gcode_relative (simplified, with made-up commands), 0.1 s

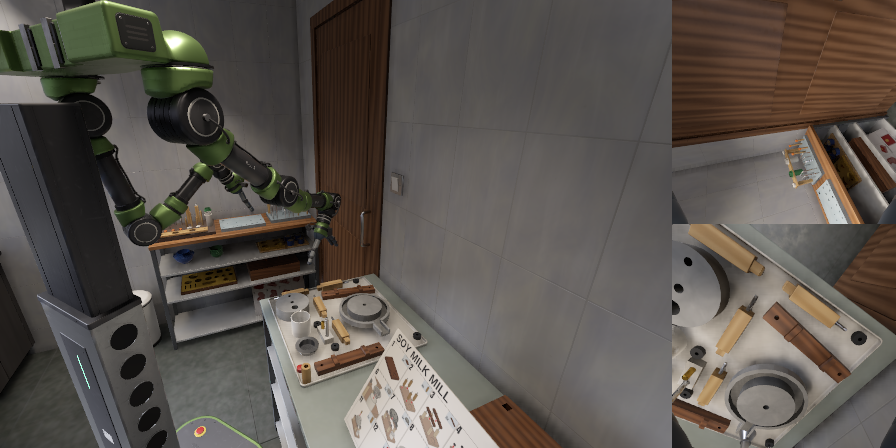R 628 -234 198, 0 0 -100, 100 0 0, 126, tips 0 -103 127, 12 101 129, -12 101 129. L 599 58 473, 90 -28 -33, -30 14 -94, 126, tips 0 103 127, 12 -102 129, -12 -102 129. Base. Camera -407 -867 805, 82 45 -36, 48 -88 -1

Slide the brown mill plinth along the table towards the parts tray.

T1 G91 G1 X1.4 Y-3.9 Z0.7 A0.2 B-0.2 C0.2 S126.1
T1 M100 (thumb) 0.0 3.2 1.5
T1 M100 (index) 0.0 -3.4 2.4
T1 M100 (middle) 0.0 -3.4 2.4
